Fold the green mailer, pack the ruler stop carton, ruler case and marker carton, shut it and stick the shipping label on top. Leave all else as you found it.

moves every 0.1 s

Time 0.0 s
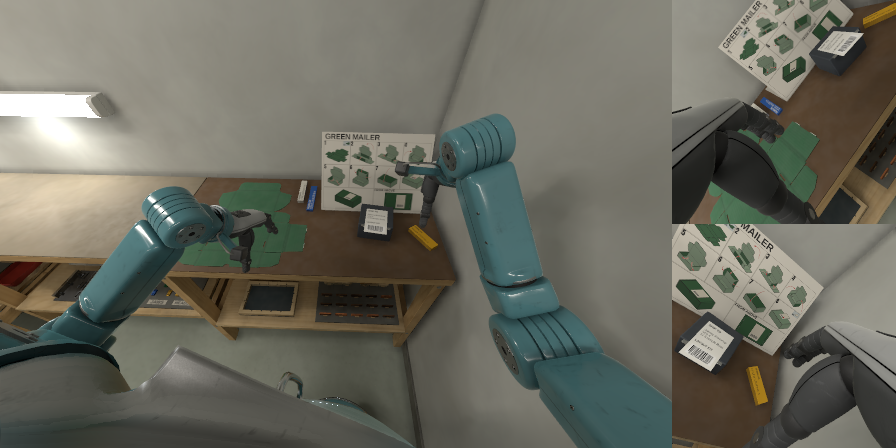C547 R550587345500600500533500594096t515488623i521606624m504606625e567584271 L454607330500600500467500406096t515512623i521394624m504394625e395596271 E519547

hold
B501502501
B503509503
B505518507
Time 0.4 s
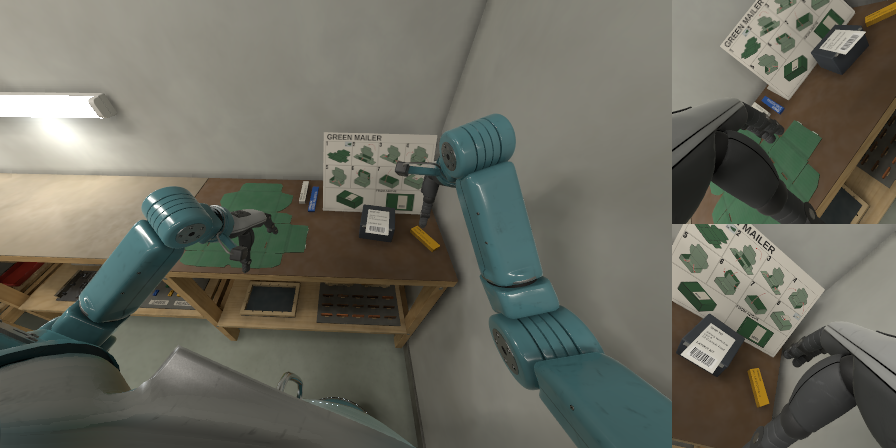C547 R550587345500600500533500594096t515488623i521606624m504606625e567584270 L454607330499600500467500406096t515512623i521394624m504394625e395596271 E519547

B508527511
B511535514
B513542517
B515548519
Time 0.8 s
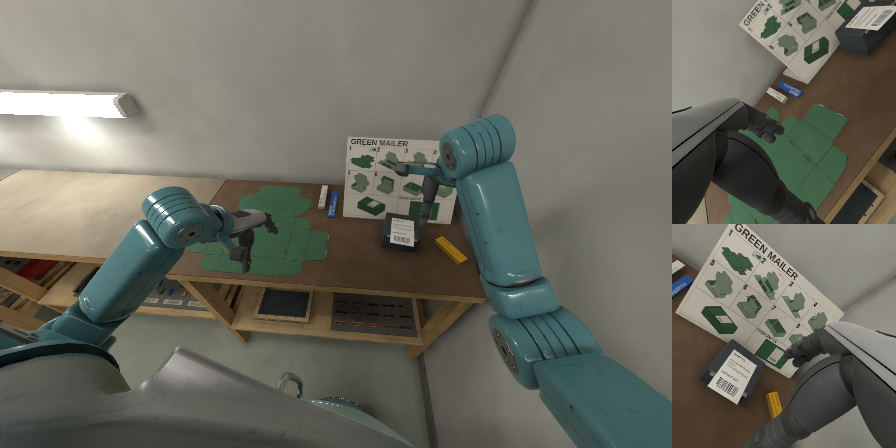C547 R550587345500600500533500594096t515488623i521606624m504606625e569584268 L454607330500600500467500406096t515512623i521394624m504394625e397596270 E519547

B517553521
B518558523
B518562525
B519564526
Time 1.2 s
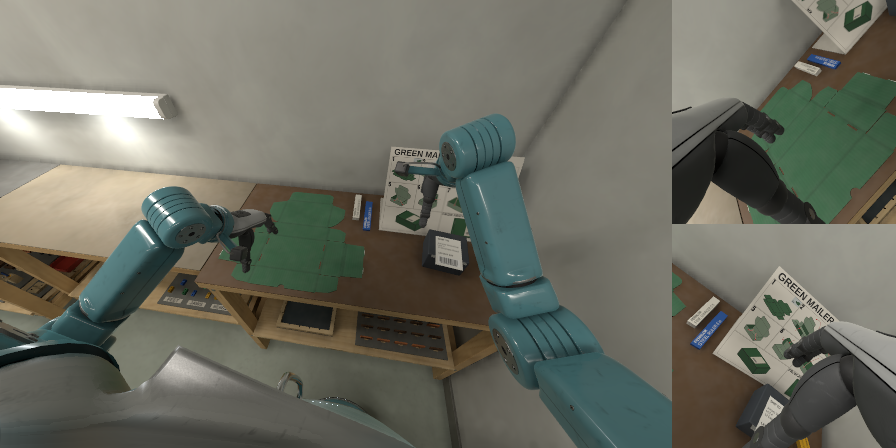C547 R550587345500600500533500594096t515488623i521606624m504606625e570584267 L454607330500600500467500406096t515512623i521394624m504394625e399596270 E519547

B519565526
B519565526
B519564525
B519561524
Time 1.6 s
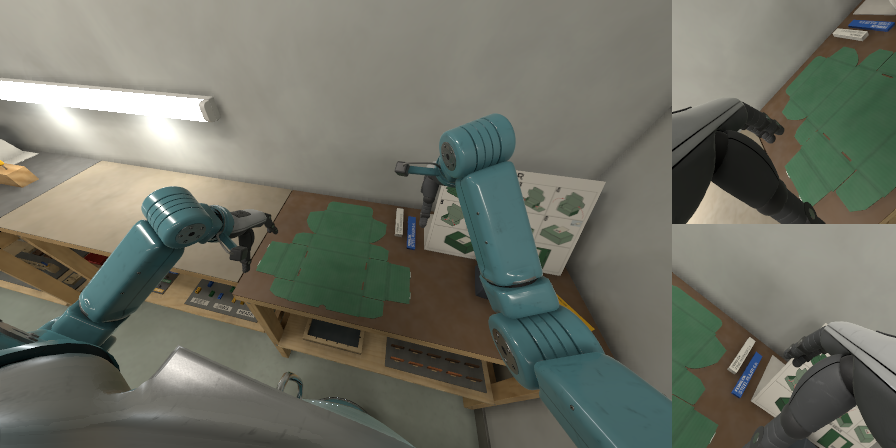C547 R550587344500600500533500594096t515488623i521606624m504606625e571584268 L454607330500600500467500406096t515512623i521394624m504394625e399596270 E519547

B518557523
B516553521
B514547519
B512540516
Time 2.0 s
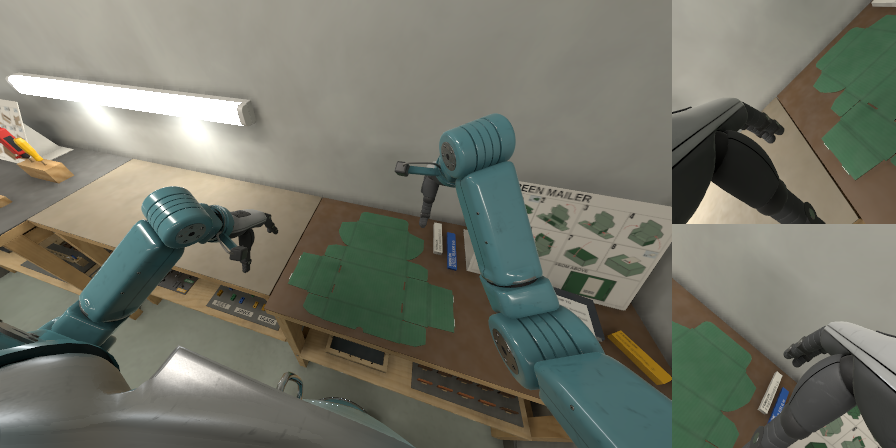C547 R550587344500600500534500594096t515488623i521606624m504606625e570584268 L454607330500600500467500406096t515512623i521394624m504394625e398596270 E519547

B510533513
B508525510
B505516507
B502507503
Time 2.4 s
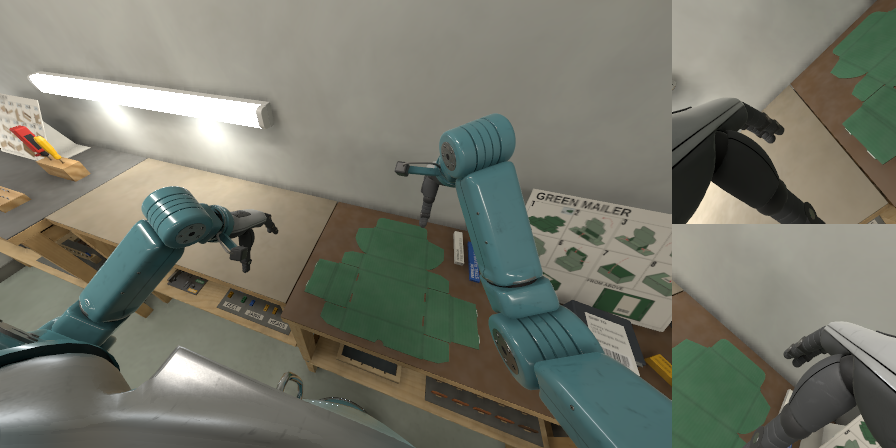C547 R550587344500600500534500594096t515488623i521606624m504606625e568584270 L454607330500600500467500406096t515512623i521394624m504394625e396596271 E519547

hold
hold
hold
hold
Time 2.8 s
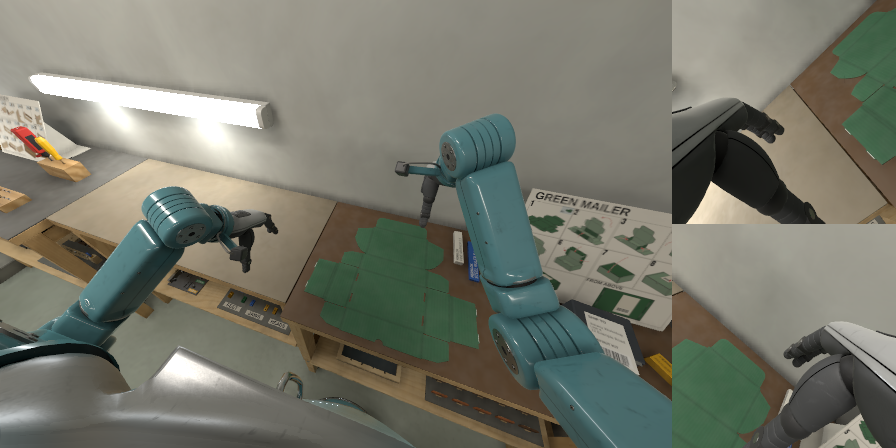C547 R550587345500600500533500594096t515488623i521606624m504606625e567584271 L454607330500600500467500406096t515512623i521394624m504394625e395596271 E519547

hold
hold
hold
R500504500e497505500 L500504500e499502501
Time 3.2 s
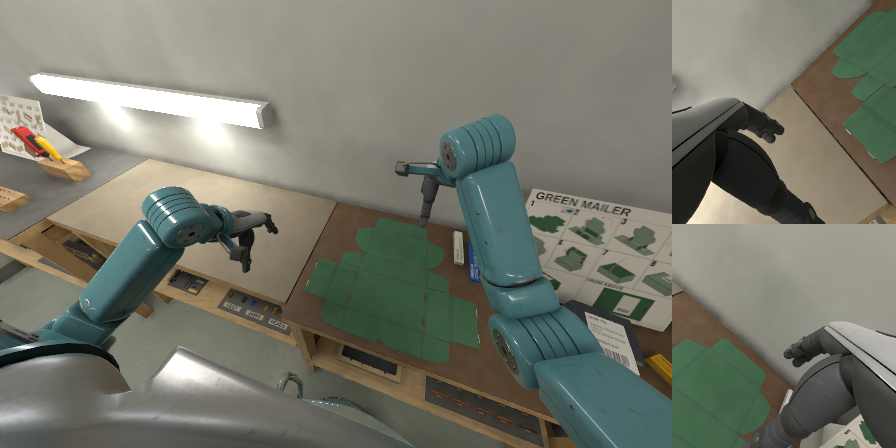C547 R550587345500600500533500594096t515488623i521606624m504606625e567584271 L454607330500600500467500406096t515512623i521394624m504394625e395596271 E519547

R500512501e493515500 L500511500e496507501
R500520501e490524501 L500520501e493512502
R500525500e490528501 L500526502499500500500e490512504
R500525500e491529501 L500528502e493515503
